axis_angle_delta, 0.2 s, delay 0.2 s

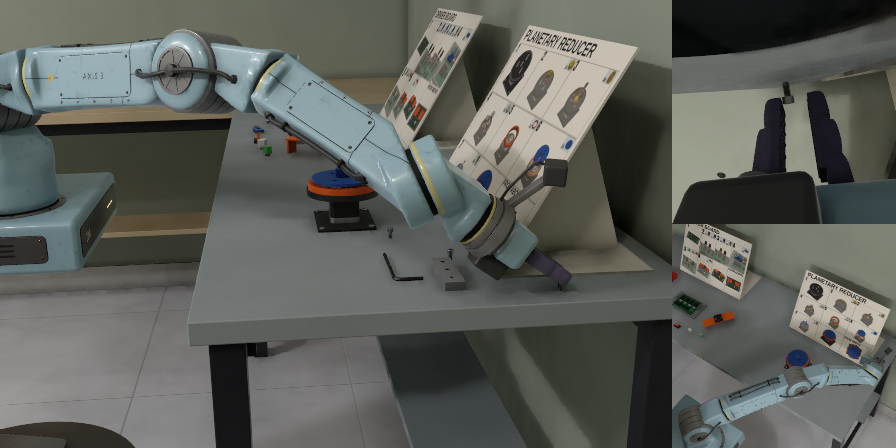R 784 -432 23, 81 2 -59, -3 100 -1, 17. Camera 469 -1267 349, 8 95 -29, 100 -9 -2

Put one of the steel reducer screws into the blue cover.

position: 0.1 0.1 0.0; rotation: -0.06 -0.85 0.53 0.2; gripper: 0.0
